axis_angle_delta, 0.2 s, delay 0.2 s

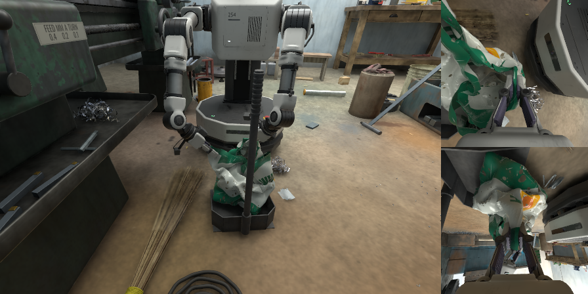R 555 -103 252, -25 61 -75, -93 -38 1, 12. L 473 49 268, -48 -45 -75, -87 34 35, 4. Camera 1303 -1 733, -85 -8 -52, -10 100 0

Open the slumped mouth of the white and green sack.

right position: 0.7 -1.0 0.4; rotation: -0.79 -0.60 -0.13 0.6; gripper: 0.0
left position: -0.2 0.5 0.3; rotation: 0.38 0.60 -0.71 0.5; gripper: 0.0
